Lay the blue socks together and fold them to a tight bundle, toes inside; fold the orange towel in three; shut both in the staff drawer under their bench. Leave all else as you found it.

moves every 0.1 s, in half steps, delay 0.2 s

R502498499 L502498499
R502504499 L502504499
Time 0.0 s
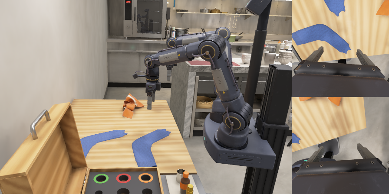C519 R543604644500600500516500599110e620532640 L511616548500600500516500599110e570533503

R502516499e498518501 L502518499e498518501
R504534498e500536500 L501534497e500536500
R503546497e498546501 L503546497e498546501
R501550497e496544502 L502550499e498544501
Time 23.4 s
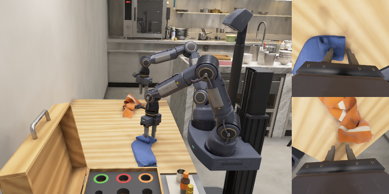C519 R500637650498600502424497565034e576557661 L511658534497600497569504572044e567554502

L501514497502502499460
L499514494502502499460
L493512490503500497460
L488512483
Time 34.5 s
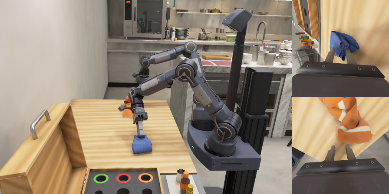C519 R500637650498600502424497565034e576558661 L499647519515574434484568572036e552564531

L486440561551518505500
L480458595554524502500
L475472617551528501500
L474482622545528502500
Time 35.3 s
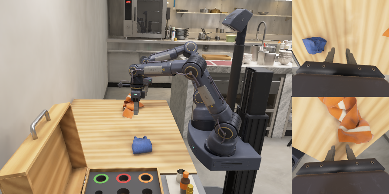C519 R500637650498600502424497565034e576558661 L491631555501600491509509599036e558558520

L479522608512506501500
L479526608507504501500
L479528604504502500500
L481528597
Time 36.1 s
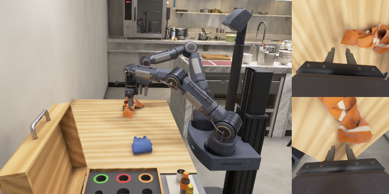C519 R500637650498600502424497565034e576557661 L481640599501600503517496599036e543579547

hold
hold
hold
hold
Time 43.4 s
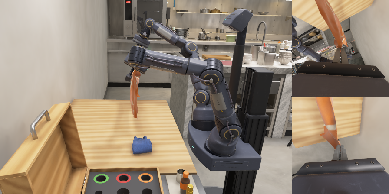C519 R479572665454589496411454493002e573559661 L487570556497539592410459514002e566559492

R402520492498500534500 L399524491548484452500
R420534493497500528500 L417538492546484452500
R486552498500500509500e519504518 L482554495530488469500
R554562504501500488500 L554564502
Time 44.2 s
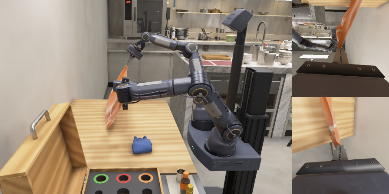C519 R474592665448585496415448493002e581557663 L482591555494508599401491495002e560566484

R597576506503500468500 L600572507459528534500
R597576506503500468500 L600572507452532540500
R596574507501500469500 L596570507450534540500
R597576506502500471500 L595570505450536540500
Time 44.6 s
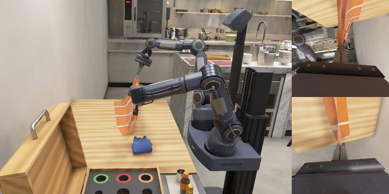C519 R491606666466594498406466493002e588554658 L500604557505531595405472514002e568561485

R595578505503500472500 L594570503448540541500
R588576506502500475500 L591568502448544541500
R579574505502500479500 L585566503451550538500
R572570504501500484500 L579564504452556535500
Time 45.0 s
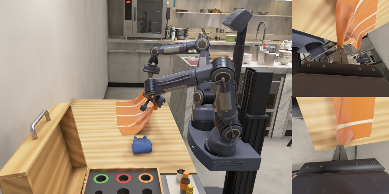C519 R511624667486599499401486493002e594550652 L520620558514567573425458552002e579554489

R567568502501500488500 L572560502451560533500
R559562504501500493500 L564554501452562531500
R554562504500500496500 L563552502453564528500
R549558502500500496500 L556546503456560524500
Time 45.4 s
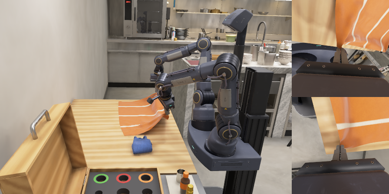C519 R526639669497600500400497493002e596549648 L536634559517591538466469589002e585551493

R540546501 L545536502463548521500
R531532501501500497500 L531526501474536516500
R518516501 L517514499486520508500
hold
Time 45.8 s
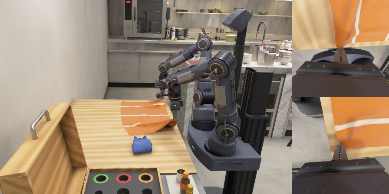C519 R535651669499600500400499493002e597548647 L547643560509600504507495600002e582549500

R502498499
L502498499500500500500
R502498499500500500532
hold
hold
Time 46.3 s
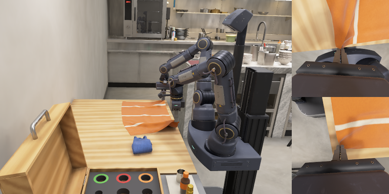C519 R537652669500600500400500493002e597548647 L548644560507600499513500599002e581549502

hold
hold
hold
hold
hold
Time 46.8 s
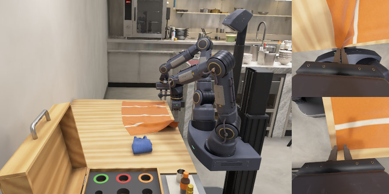C519 R537652670500600500400500493033e597548647 L548644560507600499513500599002e581549502

R501494497
R501472497500494500500
R498446492500486500500
R489424472500476500500e517486455
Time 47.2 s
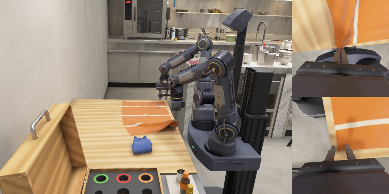C519 R536651669500600500400500492034e597548647 L548644560507600499513500599002e581549502

R476416447500468500500
R459434411500462500500
R444460383500460500500
R437480373499462498500
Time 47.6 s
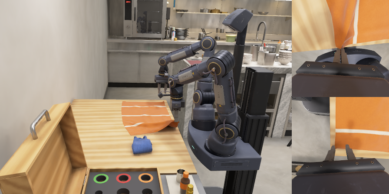C519 R533635661500600500404500473034e600546639 L548644560507600499513500599002e581549502

R436486369497464499500
R436488369498464501500
R437488368499462503500
R438490364498458501500
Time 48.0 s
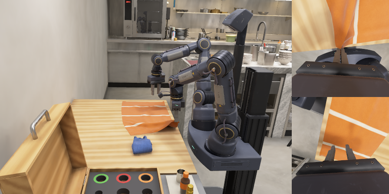C519 R517631631501600500417501444034e589552656 L548644560507600499513500599002e581549502

R444496367500456500500e352562508
R448502368501452502500e356558474
R451506364501448502500
R455512364500442500500
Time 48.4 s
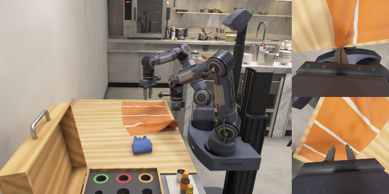C519 R506630606501600501436501423034e565562661 L548644560507600499513500599002e581549502

R459518367500440500500
R463522365501434502500
R467526370501432502500
R471530375503432501500e439556387
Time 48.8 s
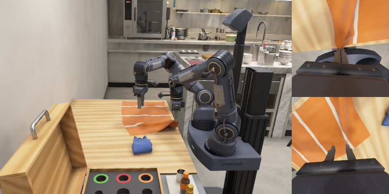C519 R496633577501600502474502403034e539574645 L548644560507600499513500599002e581549502

R474530386503436501500e455554391
R482524412501450502500
R488516440498466501500
R493506470498482501500
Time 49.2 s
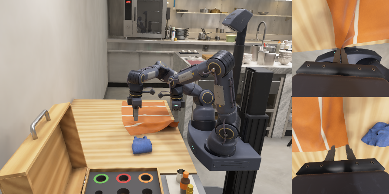C519 R490640549500600504525504403034e524587617 L548644560507600499513500599002e581549502

R497500493
hold
hold
hold
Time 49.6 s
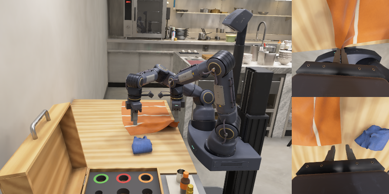C519 R489641545499600504533504406034e524588613 L548644560507600500513500599002e581549502

hold
R501498502
R502498504
hold
hold
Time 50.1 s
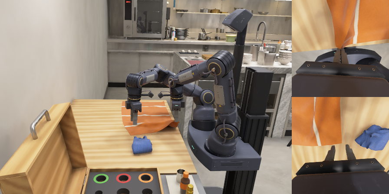C519 R489641545499600503532504405034e524588613 L548644560507600500513500599002e581549502

hold
R501516502
R498538505
R496554506500498500500
R496560506
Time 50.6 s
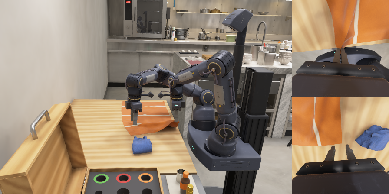C519 R489643545499600503532503405034e523589614 L548644560507600500513500599002e581549502

R498554505
R502542504e490522507
R503534501e491522504
R501528502
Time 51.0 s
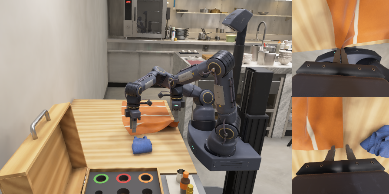C519 R488655546499600503533503406034e521594616 L548644560507600500513500599002e581549502

R502514499
hold
hold
R501506502500500500466
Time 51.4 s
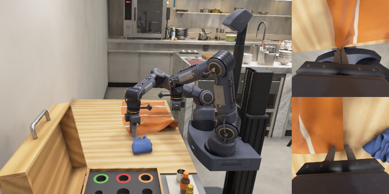C519 R488659547499600503533503406034e520596616 L548644560507600500513500599002e581549502

R500506504
R499506512
R497506517
R496506520
R498506514
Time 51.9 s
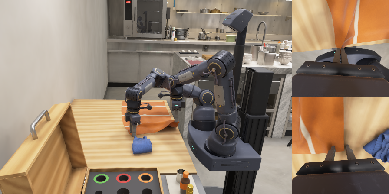C519 R488659548499600503533504406029e520595617 L548644560507600500513500599002e581549502

R500506509
hold
hold
hold
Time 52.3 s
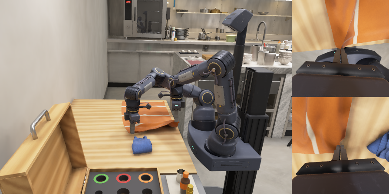C519 R487659550499600503533503406002e520595619 L548644560507600500513500599002e581549502

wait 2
R500484515500510500500 L503484497500504500500
R498456529500520500500 L501466493499506503500
R498422538498528501500 L502448490500508504500
R497402546498536501500e523458531 L501436488500510504500
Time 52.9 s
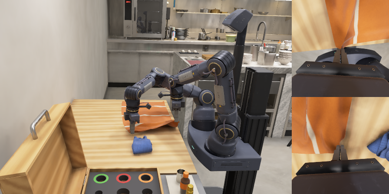C519 R487658551499600503530503405002e521594620 L548643560507600499514500599002e582549501

R496392553497540499500e525456530 L500430487502510504500
R496394553497540499500e528456527 L500430487500510504500
R496394553497540499500e530458522 L500428487500512504500
R494392553498542501500e530460517 L496426486498514505500
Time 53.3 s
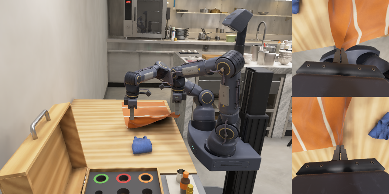C519 R485639560499600502506502400002e526585627 L548630557503600500521499598002e590548497

R491394557494542505500 L481424487494518507500
R486394561489544509500 L462418489488524512500
R481396570481544515500 L439410491482532517500
R475394575474546521500 L418402489475540522500
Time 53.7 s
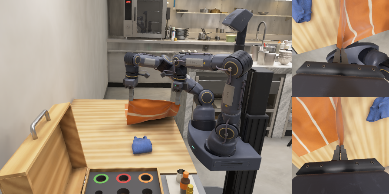C519 R483613574497600497472497404002e535574634 L545612554498600497533503594002e595547496

R472394579471548524500 L405398491472546526500
R473398576472546526500 L402400492471546529500
R470398573472544526500e549478539 L398400494471546529500
R466398570473544528500e542484529 L394398494469544529500
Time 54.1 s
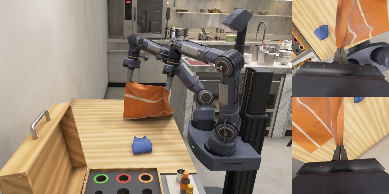C519 R477591590479596483443473422002e548565646 L527591552479596484557525578002e586548501

R460404562474542530500 L392404490473540532500
R454404554476540533500 L387408488474540534500
R447412544476534535500 L384412487474536538500
R441418534478530539500 L380416487477532541500
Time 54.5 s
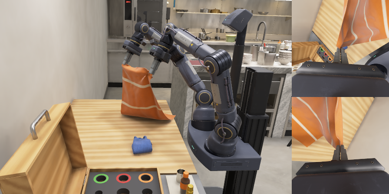C519 R469570604453585475431447451002e555562650 L504570550454585476569552550002e577549509

R435424526482528541500 L381422484480528542500
R431424516484526542500 L378424479481524544500
R426432506487522543500 L377430477484520547500
R421438501488520545500 L377434477487518548500e463518495
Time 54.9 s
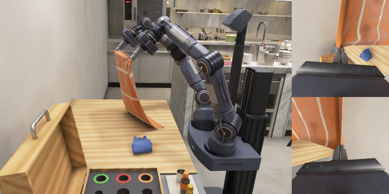C519 R456552611427564476441423476002e557561650 L478553547427565477560576525002e570552513

R417438496489520549500 L375434476488516550500
R419440495490518546500e466514478 L379438476489516549500
R423442496492518545500e459518473 L385438475489516547500
R428444498491518544500 L393442477490514544500
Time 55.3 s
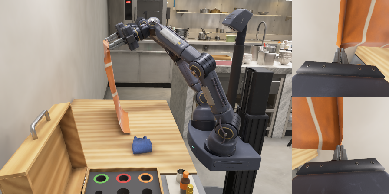C519 R441540610410538481463408489002e554561647 L455541544410539483538592512002e564555513

R446456498493514534500 L417454481492510536500
R462468500496510524500 L442466483493506527500
R482482504498508514500 L472478487496502515500
L493490490499500507500
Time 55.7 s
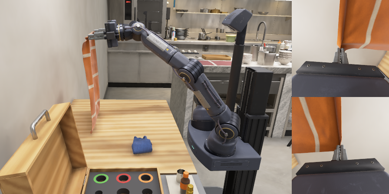C519 R426530609401510489490400499002e546565641 L432530541401510491510599502002e553562516

hold
hold
hold
hold
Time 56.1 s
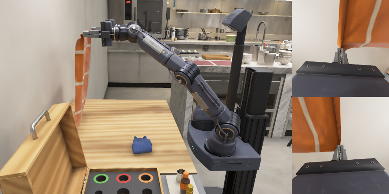C519 R424527608400503491497400500002e544565639 L429527540400503493503600500002e550564517

hold
hold
hold
hold
